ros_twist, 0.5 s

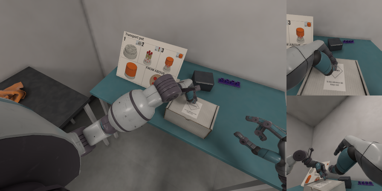R 488 -179 228, 35 92 -18, 52 -3 85, 31, tips 21 23 154, 22 94 155, 9 54 93. L 613 16 131, 15 -55 -82, -96 -28 1, 0, tips 21 -48 150, 28 -62 155, 9 -55 80. Base. Head 29 50. Camera 123 37 673, 56 31 -77, 48 -88 0

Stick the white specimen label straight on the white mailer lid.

right_twist: {linear: {x: 0.000, y: 0.000, z: 0.000}, angular: {x: 0.00, y: 0.00, z: 0.00}}
right_gripper: {position: 0.031}
right_thumb: {thumb_x: 0.000, thumb_y: 0.000, thumb_z: 0.000}
right_index: {index_x: 0.000, index_y: 0.000, index_z: 0.000}
right_middle: {middle_x: 0.000, middle_y: 0.000, middle_z: 0.000}
left_twist: {linear: {x: -0.108, y: 0.003, z: -0.003}, angular: {x: 0.00, y: 0.00, z: 0.00}}
left_gripper: {position: 0.000}
left_thumb: {thumb_x: -0.001, thumb_y: 0.007, thumb_z: 0.003}
left_index: {index_x: -0.002, index_y: -0.008, index_z: 0.003}
left_middle: {middle_x: 0.000, middle_y: 0.002, middle_z: 0.009}
cmd_vel: {linear: {x: 0.000, y: 0.000}, angular: {z: 0.000}}
head: {pan: 0.00, tilt: 0.00}
